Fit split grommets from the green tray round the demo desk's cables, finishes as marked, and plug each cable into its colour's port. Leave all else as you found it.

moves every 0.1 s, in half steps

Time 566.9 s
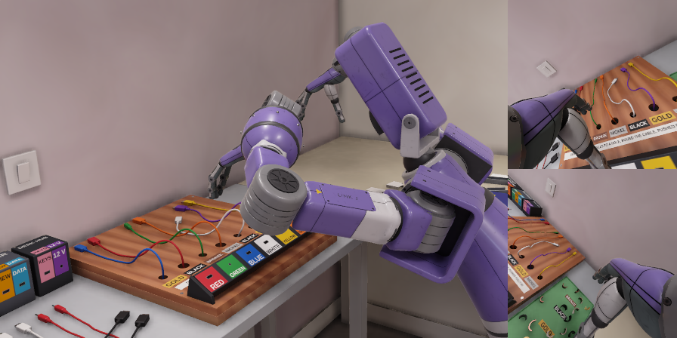C517 R539591659500600500408500539096t515488623i521606624m504606625r487607622e608591684 L484615579500600500592500461096t515512623i521394624m504394625r487393622e499590497

hold
R496504506499502498500
R489510515498504494500
R477520533495508487500
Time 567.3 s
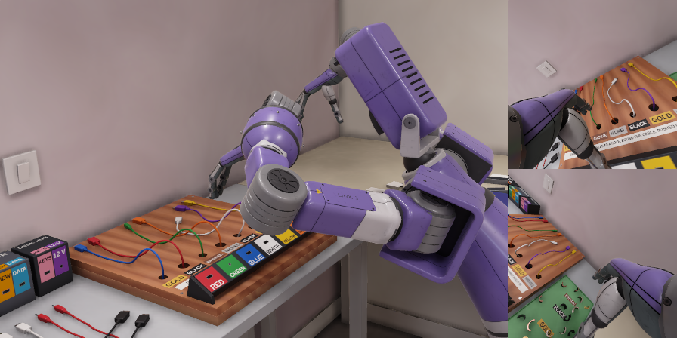C517 R537593661503600499409503541096t515488623i521606624m504606625r487607622e607591684 L484615579500600500592500461096t515512623i521394624m504394625r487393622e499590497

R465530551492512480500
R453540569487518475500
R443548582484522472500
R439554592481524471500
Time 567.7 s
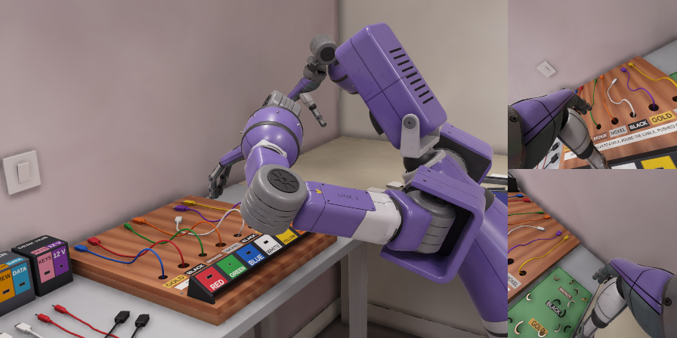C517 R528602676521597486418526552096t515488623i521606624m504606625r487607622e598592684 L484615579500600500592500461096t515512623i521394624m504394625r487393622e499590497

R439556592481524469500
R443552588481522471500
R451544574485518478500
R461534557487514484500
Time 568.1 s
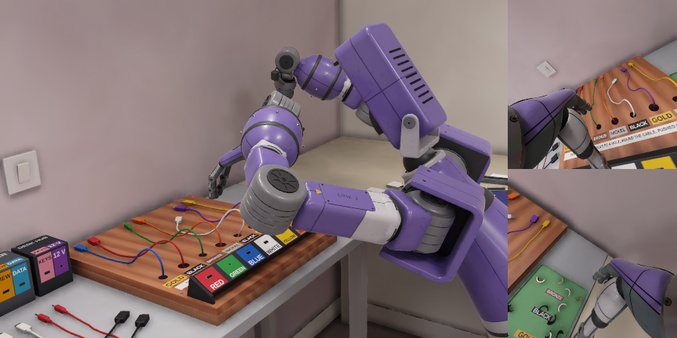C517 R517612693536587467434549557096t515488623i521606624m504606625r487607622e581592680 L484615579500600500592500461096t515512623i521394624m504394625r487393622e499590497

R477522538492510490500
R489512520
R496504506502502499500
hold
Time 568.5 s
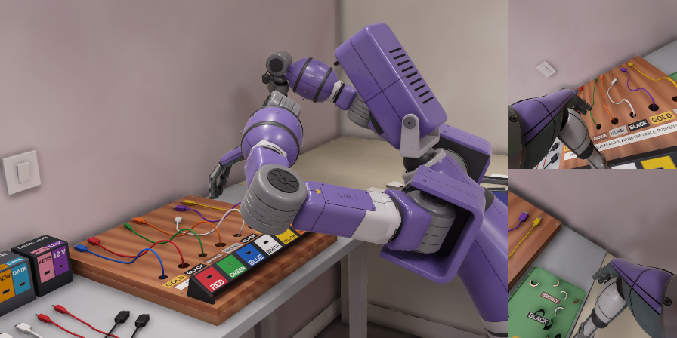C517 R515614697538585464438552558096t515488623i521606624m504606625r487607622e574591676 L484615579500600500592500461096t515512623i521394624m504394625r487393622e499590497

R498498501500500500500
hold
hold
hold
Lm500502500
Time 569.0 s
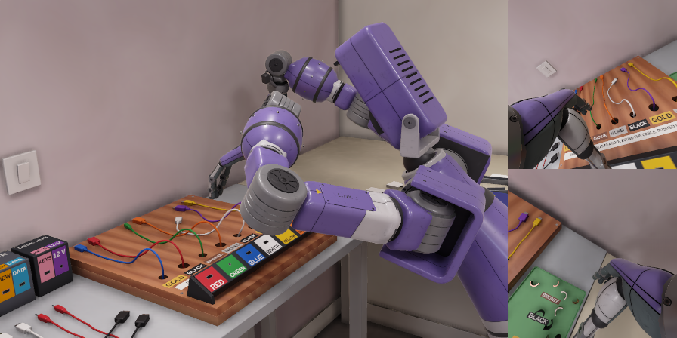C517 R515614697538585464438552558096t515488623i521606624m504606625r487607622e574591676 L484615579500600500592500461096t515512623i521394624m504394625r487393622e499590497

Li498500500m500519499r500511501
Li496500500m500544485r500542494
Li495500500m501554462r502563467
Lm502539457r503549448
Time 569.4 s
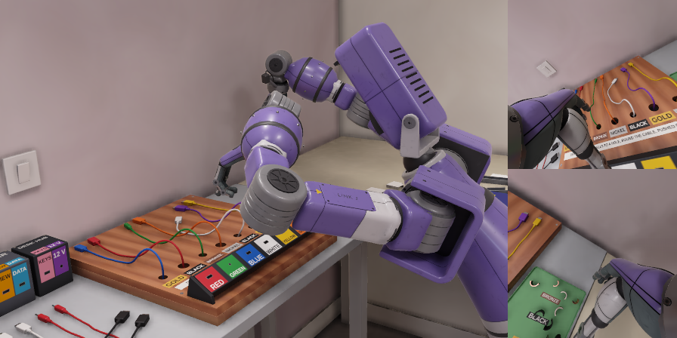C517 R515614697538585464438552558096t515488623i521606624m504606625r487607622e574591676 L484615579500600500592500461076t515512623i517395624m505448598r489452601e499590497

Li498500500m502516471r502521457
Lr501502478
Lm500501494
Lm500500495r500499497
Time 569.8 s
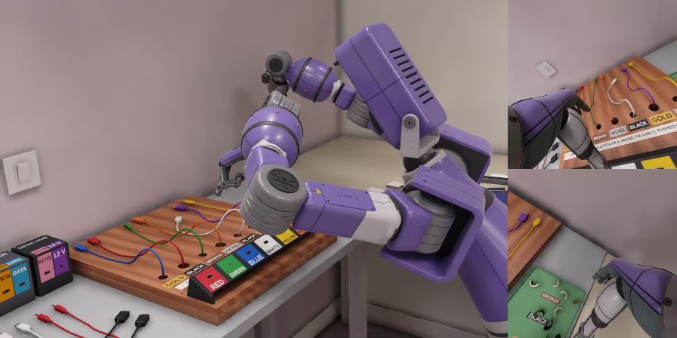C517 R515614697538585464438552558096t515488623i521606624m504606625r487607622e574591676 L484615579500600500592500461072t515512623i515394624m506457577r490460567e499590497

R502496499 L500496500
R502488499e504486498 L500488500r500500499e496504506
R500476500e502476495 L502478499e494504511
R500466500e500468494 L502468499e494494511
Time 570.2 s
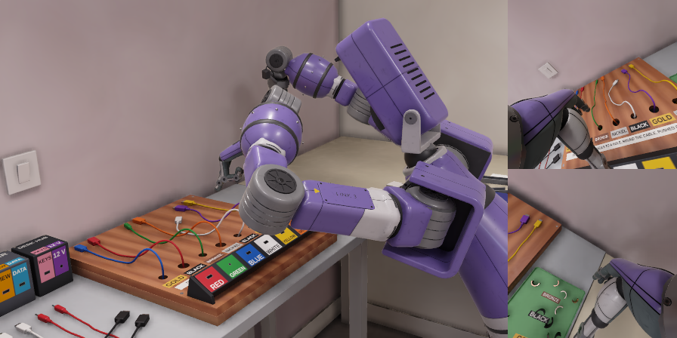C517 R515610697538585464438552558096t515488623i521606624m504606625r487607622e574588675 L485611579500600500592500461072t515512623i515394624m506456574r490460566e498590498

R500460500e500460494 L500460500e498482510
R500450500501500502500e498452490 L500450500501500502500e500472511
R500446500e494452485 L500446500e499472513
R500456500e493460488 L500456500e500476511
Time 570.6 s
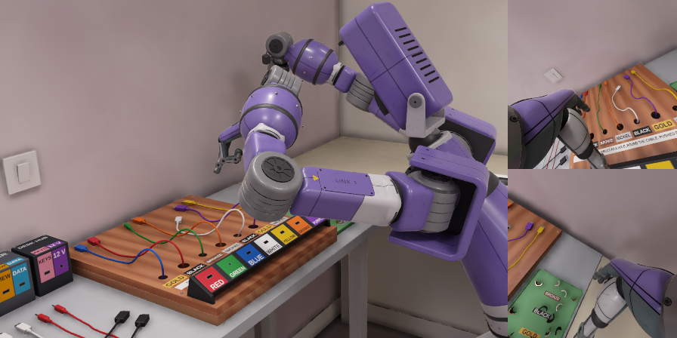C517 R515599697537586464437552558096t515488623i521606624m504606625r487607622e573578673 L485600579499600500592501461072t515512623i515394624m506456574r490460566e498585501

R500460500e494460490 L500462500e501474508
R500468500e497466493 L500468500e502476506
R500466500e497464493 L500466500e500476506
R500464500e497462493 L500464500e502472506
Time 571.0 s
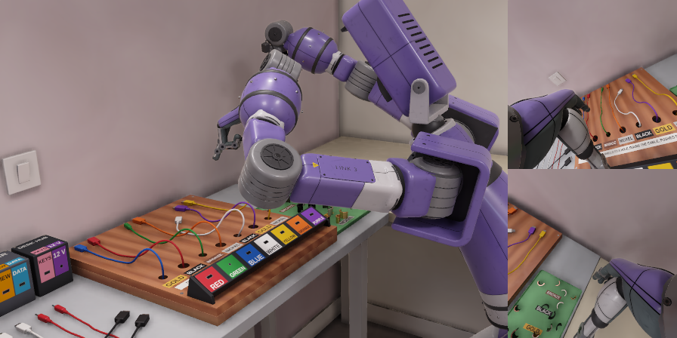C517 R515591697537586464437552558096t515488623i521606624m504606625r487607622e572570671 L485593579499600500592501461072t515512623i515394624m506456574r490460566e498580502

R500460500e496458491 L500460500e502468506
R500454500e495454489 L500454500e502466506
R500454500e497452488 L500454500e504464505
R500456500e497450488 L500456500e504462505
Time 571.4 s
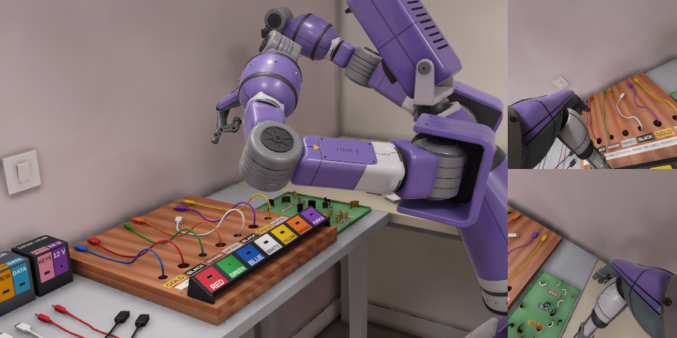C517 R515582697537586464437552558096t515488623i521606624m504606625r487607622e571560669 L485583579499600500592501461072t515512623i515394624m506456574r490460566e499573503

R500452500e496448484 L502452499e506462504
R500454500e496450484 L502456499e505462502
R500454500e495448483 L500456500e507462501
R500452500e490444476 L501452502501500502500e508460503
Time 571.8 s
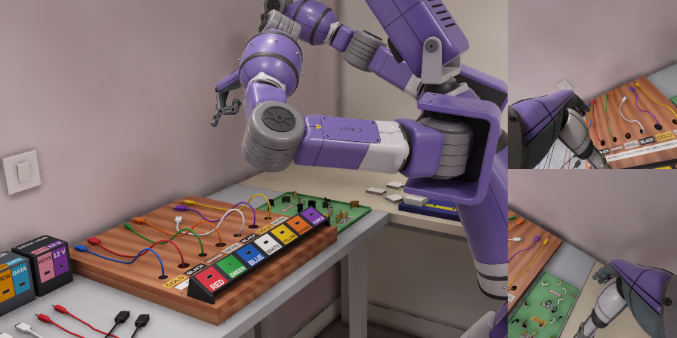C517 R515571697537586464437552558096t515488623i521606624m504606625r487607622e570549665 L485573579499600500592501461072t515512623i515394624m506456574r490460566e500564504

R500452500e484440467 L500450500e510460504
R499458498e479440459 L500456500e510462502
R503452497501500502500e486438460 L500460500e512464502
R509436496504500505500e506434474 L498468501499500498500e513468501
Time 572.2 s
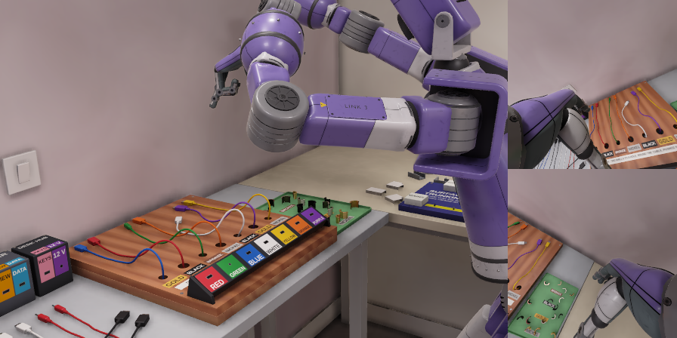C517 R516560696536586465437551559096t515488623i521606624m504606625r487607622e566535657 L485563579499600501592501461072t515512623i515394624m506456574r490460566e502556505

R511436495505500507500e519444488 L498480501e513478501
R510452498502500506500e517462493 L499490503e508494503
R504484500e506486498 L498504501499500498500e498510505
Re502498499
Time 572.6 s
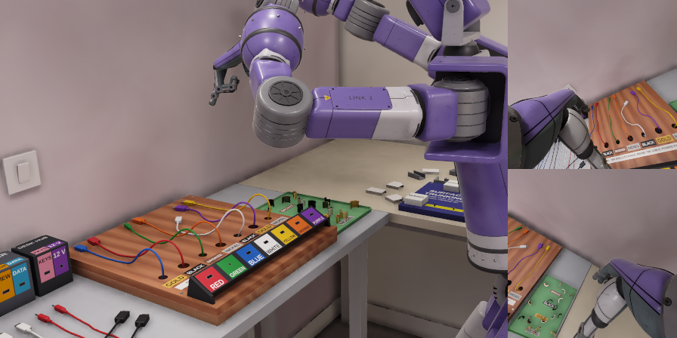C517 R517554696534588466436548559096t515488623i521606624m504606625r487607622e569528655 L485563579501600500592499461072t515512623i515394624m506456574r490460566e504554505

hold
R502492499501500502500
hold
B500500499
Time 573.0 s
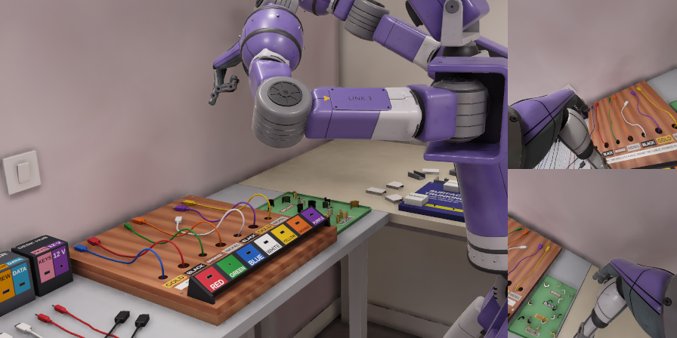C517 R517553696533588466435548560096t515488623i521606624m504606625r487607622e569527655 L485562579500600500592500461072t515512623i515394624m506456574r490460566e504554505

L498498501 B499498492
B498496480
R503498501 B497493466
B495490453
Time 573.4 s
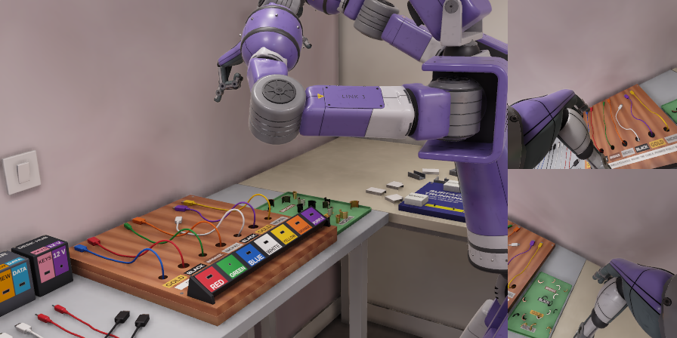C517 R529553704531588464440547564096t515488623i521606624m504606625r487607622e576527659 L488562590500600500589500454072t515512623i515394624m506456574r490460566e503554513

B494487442
B494486436
B493485429
B492485425
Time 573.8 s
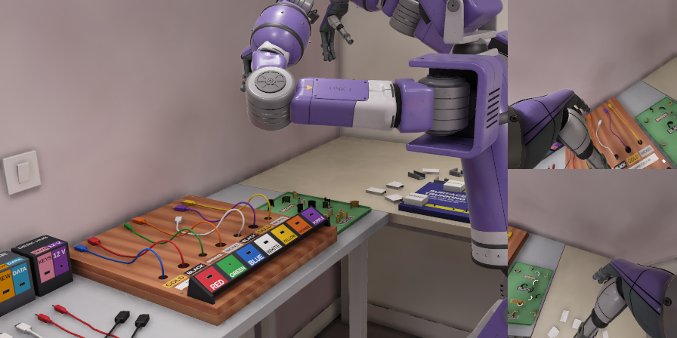C517 R566553721523588458454548575096t515488623i521606624m504606625r487607622e602527668 L502562618500600500578500437072t515512623i515394624m506456574r490460566e502554538

B492485425
B492485428
B493486433
B494487440
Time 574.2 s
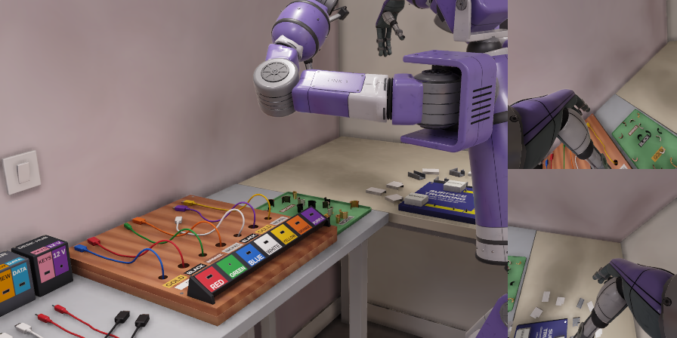C517 R608553731513588454471547583096t515488623i521606624m504606625r487607622e632527671 L524562644500600500563500422072t515512623i515394624m506456574r490460566e506554566

B495489449
B496492460
B497495473
B499497486
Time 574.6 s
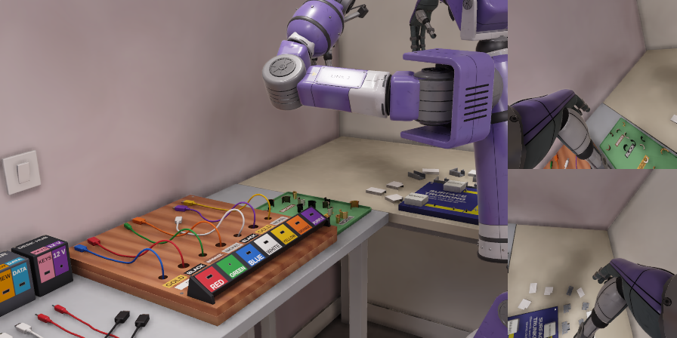C517 R630553733508588453480547586096t515488623i521606624m504606625r487607622e650527670 L537562655500600500554500416072t515512623i515394624m506456574r490460566e512554582

hold
hold
hold
hold
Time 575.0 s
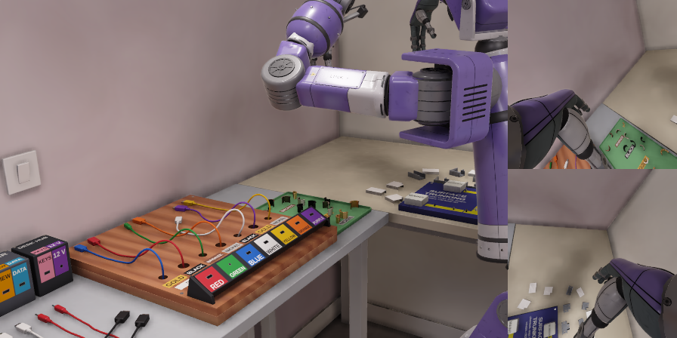C517 R629553733509588453480547586096t515488623i521606624m504606625r487607622e650527670 L536562655500600500554500416072t515512623i515394624m506456574r490460566e512554583

hold
hold
hold
L501510497500498500500t500499500i500501500
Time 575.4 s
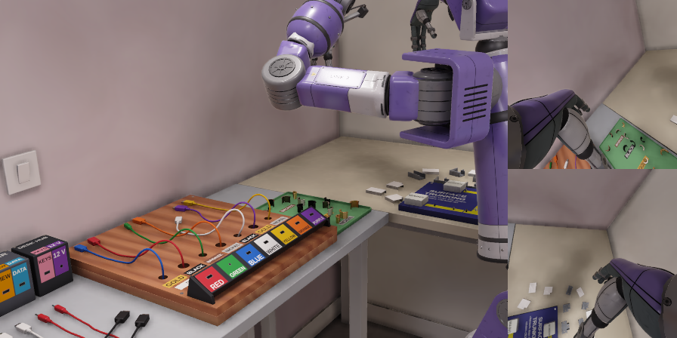C517 R630553733509588453480547586096t515488623i521606624m504606625r487607622e650527670 L537562655500600500554500416072t515512623i515395624m506456574r490460566e512554583

L505524496500496500500t500494502i500506502e492502486
L507548491500494500500t500489501i500511501e491498478
L510566487499492498500t500485501i500515501e489502472
L513582484497488499500i500511500e488518477
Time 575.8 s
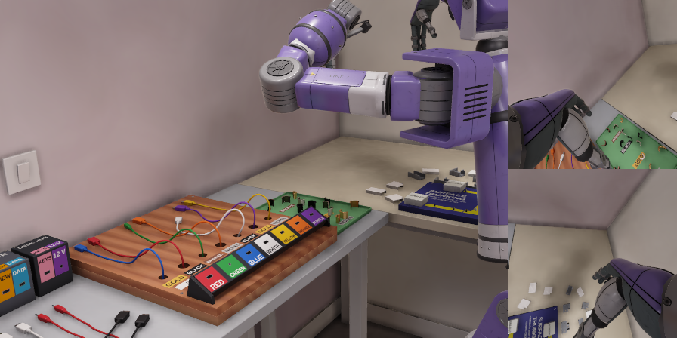C517 R630553733508588453480547586096t515488623i521606624m504606625r487607622e651527670 L539574653501600500558499419050t515498625i515409626m506456574r490460566e510555579

L514590481497486499500t500490500i500511500
L515594483499486498500t500489500i500512500
L515592483499488498500t500488500i500511500
L514592481497488499500t500490500i500512500
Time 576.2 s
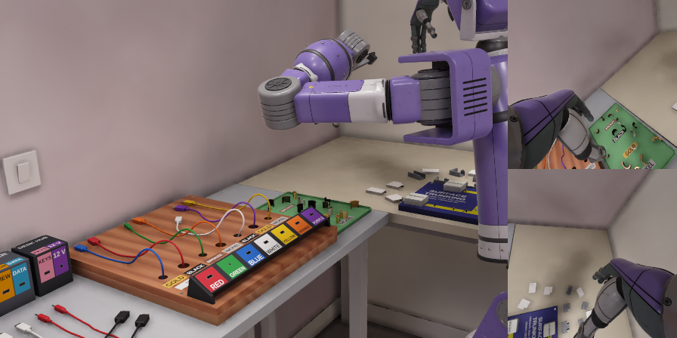C517 R630553733508588453480547586096t515488623i521606624m504606625r487607622e651528670 L542594649502600498566498425030t515485625i515423626m506456574r490460566e509564576

L514592481497486499500t500491500i500512500
L514594481499486498500t500491500i500513500e503542492
L515592483499488498500t500490500i500506500e505540491
L515592483497488499500t500489500i500506500e508544494
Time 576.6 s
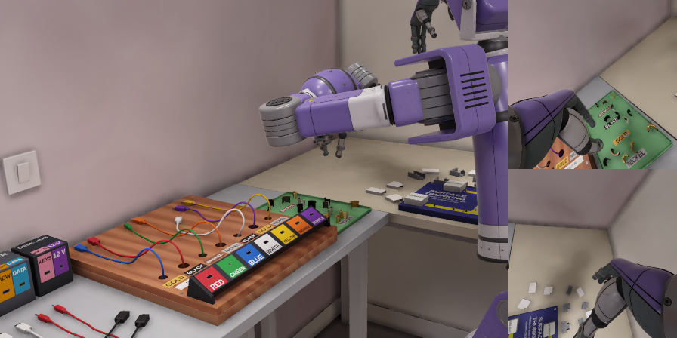C517 R630552733508588453480547586096t515488623i521606624m504606625r487607622e651527670 L545614645503600498573496432013t515474625i515436626m506457574r490460566e509574574

L515590483497488499500t500492498i501510497m500500499r500500499e509546496
L511584485499490498500t500499500i500503500m500500501r500500501e508544494
L508576488500492500500t500497499i500502499m500500501r500500501e510540492
L506566493500494500500t501487496i502510496m500500498r500500498e510532494
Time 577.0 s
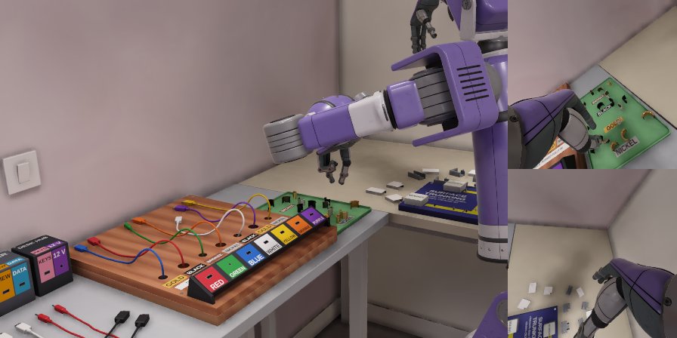C517 R630552733508588453480547586096t515488623i521606624m504606625r487607622e651528670 L547632642504600497578495438003t515467624i516442624m506457575r490460566e511583573

L505564496t500499500i500498500m500500499r500500499e508528494
L503558497t500499500i500501500
L499548498500498500500t501494498i501506498m500500498r500500498
L500540500t501489496i502511496m500500497r500500497
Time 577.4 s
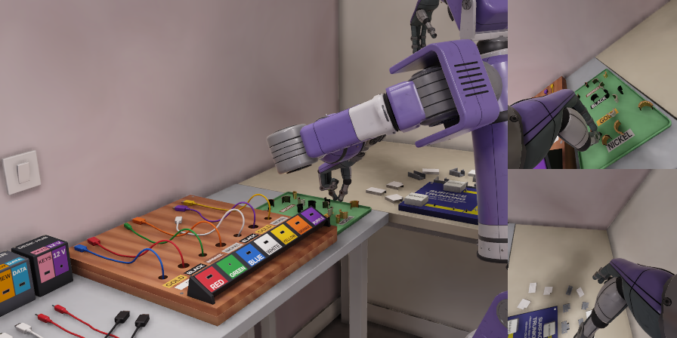C517 R630552733508588453480547586096t515488623i521606624m504606625r487607622e651527670 L547644641504600496579495439000t516460622i517448622m506456572r490460564e513589572

L500536500t499505502i498493503m500500501r500500501
L500526500r500500503
L500514500
L500508500i500497500m500500501
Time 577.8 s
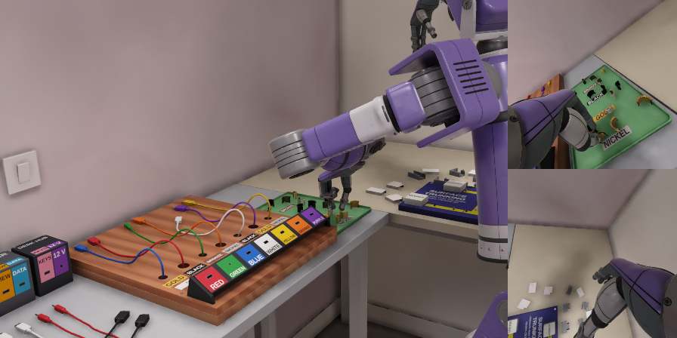C517 R630553733508588453480547586096t515488623i521606624m504606625r487607622e651527670 L548648641504600496579495439003t515466624i515440626m506457574r490460566e514592571

hold
hold
hold
L500502500
L500508500
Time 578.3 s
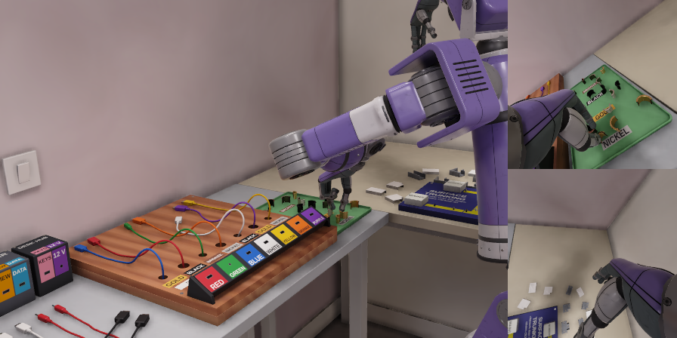C517 R630553733508588453480547586096t515488623i521606624m504606625r487607622e651528670 L547649641504600497579495439004t515467625i516439625m506457574r490460566e514592571

L500516500
L501522502
L501524502
L500522500
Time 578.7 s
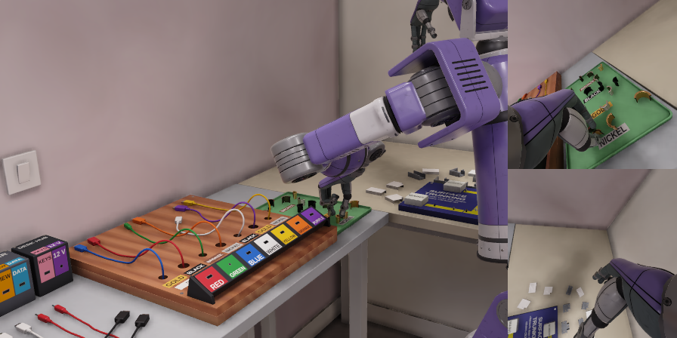C517 R630553733508588453480547586096t515488623i521606624m504606625r487607622e651528670 L548654641504600496579495439004t515467625i516439625m506457574r490460566e515594571

L502516499
L500508500
L500504500
hold
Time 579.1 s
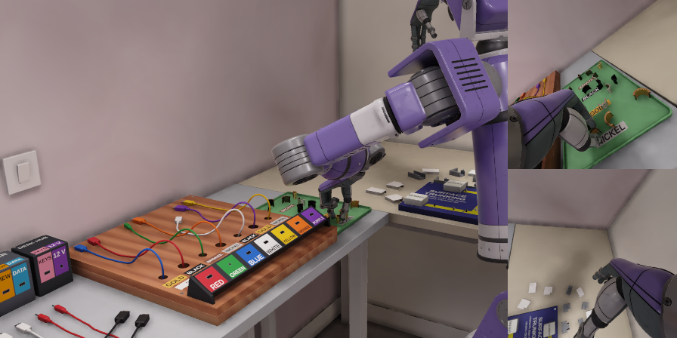C517 R630553733508588453480547586096t515488623i521606624m504606625r487607622e651528670 L548655641504600497579495439004t515467625i516439625m506457574r490460566e516595571

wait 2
L498500501t500494500i500505500
L496500502e496492502
L496498502t500494500i500505500
L497498503t500495500i500505500
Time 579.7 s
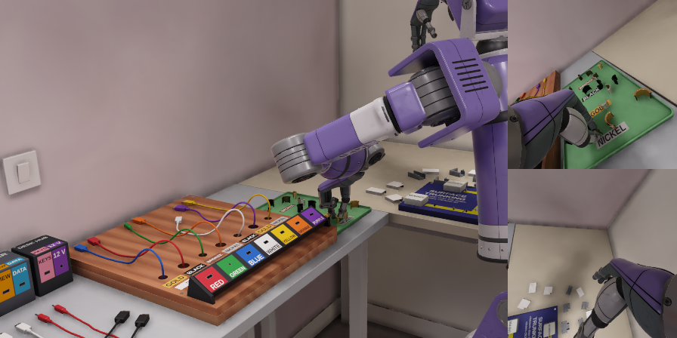C517 R630552733508588453480547586096t515488623i521606624m504606625r487607622e651527670 L547655642504600497579495439000t515461625i516444626m506457574r490460566e516594571

Lt500495500i501505500
Lt501496499i501503499
Lt501494497i501506497m500500497r500500497
Li501506497
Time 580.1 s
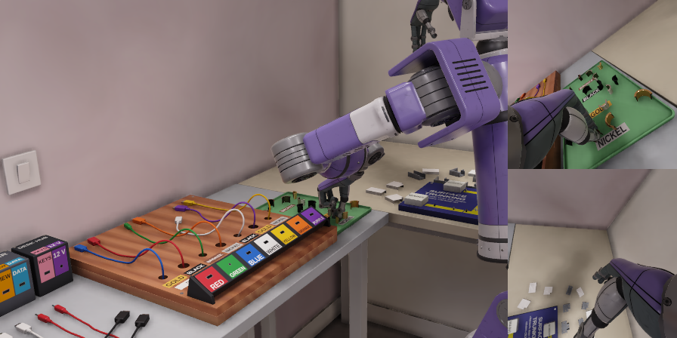C517 R630553733508588453480547586096t515488623i521606624m504606625r487607622e651527670 L547655642504600497579495439000t515461625i517447626m506457573r490460565e516594571

Li501503498m500500497r500500497
Li500501499m500500497r500500497
L500496500i500501499m500500497r500500497
L500490500
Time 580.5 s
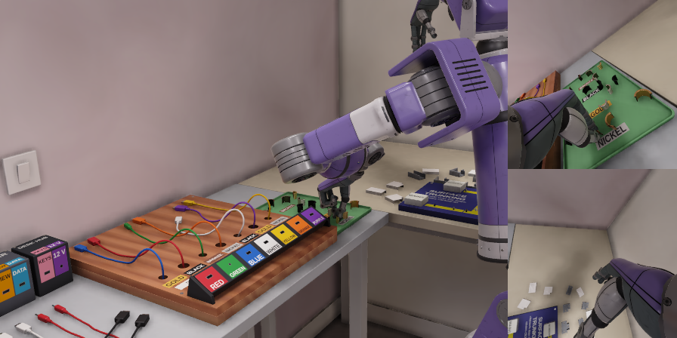C517 R630553733508588453480547586096t515488623i521606624m504606625r487607622e651528670 L547655642504600497579495439000t515462625i517449625m506456569r490460561e516594571

L500478500i500501499m500500497r500499498
L497466497
L481444484
L460426471500502500500
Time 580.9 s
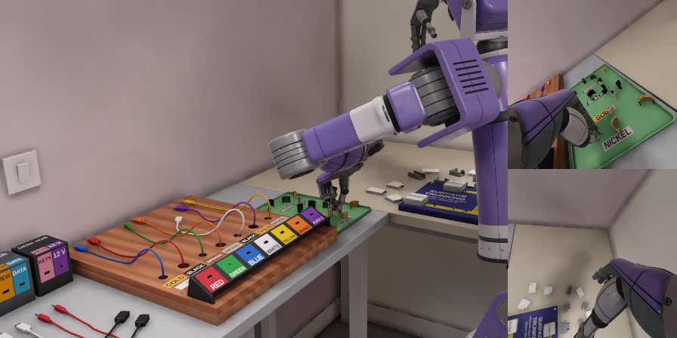C517 R630553733508588453480547586096t515488623i521606624m504606625r487607622e651527670 L545647640504600497579495439000t515462625i517449625m507456566r490459559e513591570

L442416455e461438436
L430414445
L419430434499500498500
L409450427
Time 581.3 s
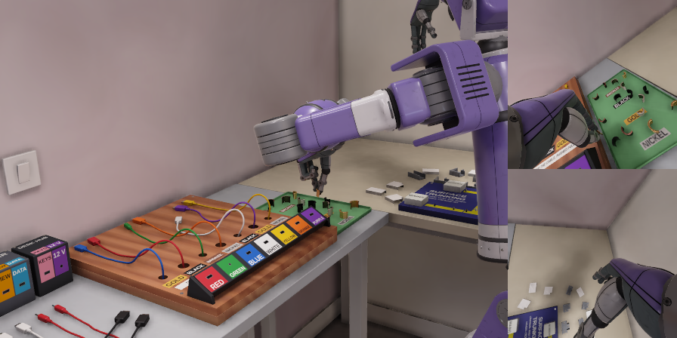C517 R630553733508588453480547586096t515488623i521606624m504606625r487607622e651527670 L530630629504600497578495438000t515462625i517449625m507456566r490459559e506577551

L403474423497502499500
L398490421
L396498420
L398500421499502498500t502492498i500500499m500499500
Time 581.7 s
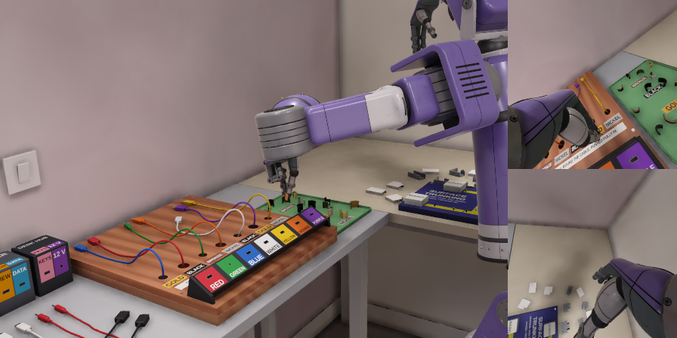C517 R630553733508588453480547586096t515488623i521606624m504606625r487607622e651527670 L509626612505600496578493437000t515462625i517449625m507456566r490459559e507567525

L397500419
L397502417
L397500417
L397500419497502499500
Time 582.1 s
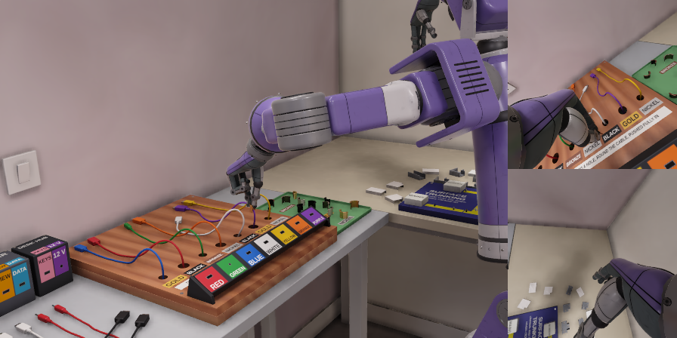C517 R630553733508588453480547586096t515488623i521606624m504606625r487607622e651527670 L486627594506600496577493437000t515462625i517448626m507456566r490459559e514559508

Re500498500 L395500418e522484465
L397500419e518490475
L395500418500502500500e511494485
L397500419e501500497
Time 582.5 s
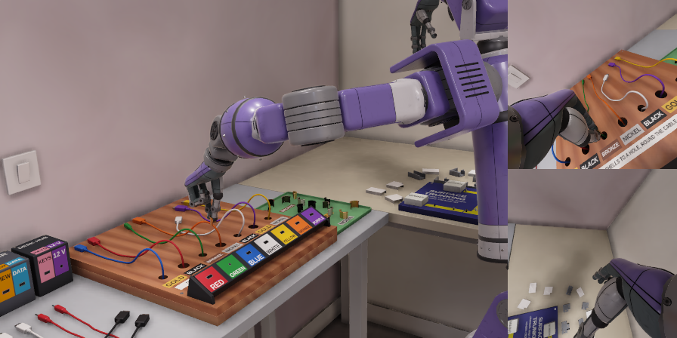C517 R630553733508588453480547586096t515488623i521606624m504606625r487607622e651527670 L463627577507600495576491436000t515462625i517448626m507456566r490459559e517556503

L397500419498502501500e496504506
L397502419e488510518
L407500426497502499500e483516527
L415502431
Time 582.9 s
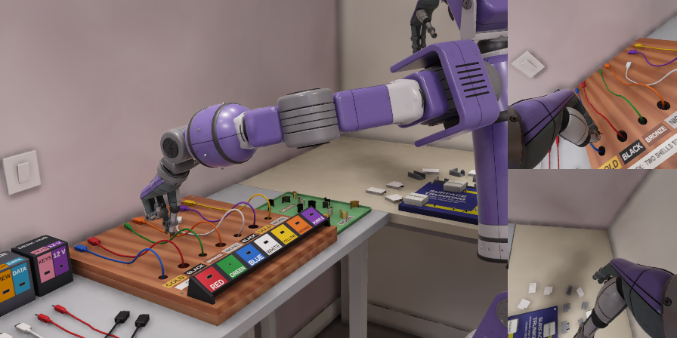C517 R630553733508588453480547586096t515488623i521606624m504606625r487607622e651527670 L442627560508599494575490435000t515462625i517448626m507456566r490459559e515558506

L440500453
L462498470
L484500487
L496500495
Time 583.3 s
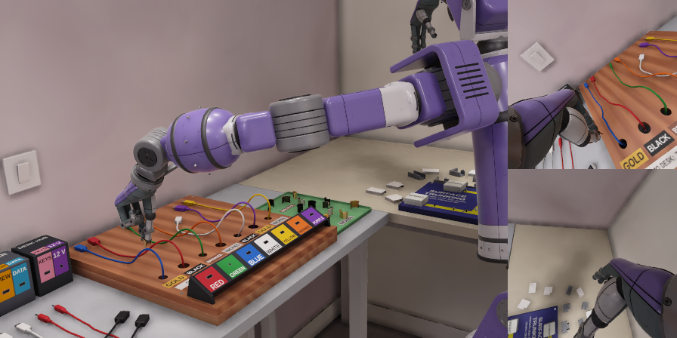C517 R630552733508588453480547586096t515488623i521606624m504606625r487607622e651527670 L432627552508599494575490435000t515462625i517448626m507456566r490459559e512561511

hold
hold
L502508499499500498500
L504516498500500494500
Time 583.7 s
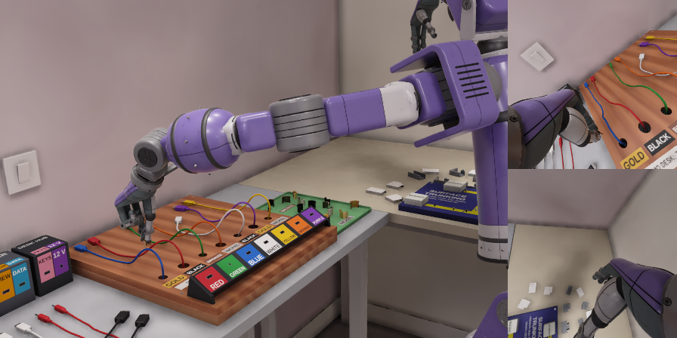C517 R630553733508588453480547586096t515488623i521606624m504606625r487607622e651528670 L433627552508599493575489435000t515462625i517448626m507456566r490459559e512561511

L508530499497500488500
L510544498497500486500
L506556500498500490500
L504562500
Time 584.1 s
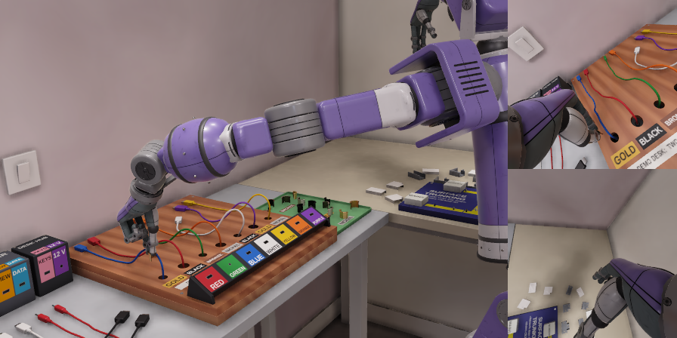C517 R630553733508588453480547586096t515488623i521606624m504606625r487607622e651528670 L434636552516598492574482435000t515462625i517448626m507456566r490459559e510564516

L506556504504500498500
L508544508508500499500
L509526511510500498500
L510510513510500498500t500489498i501506498
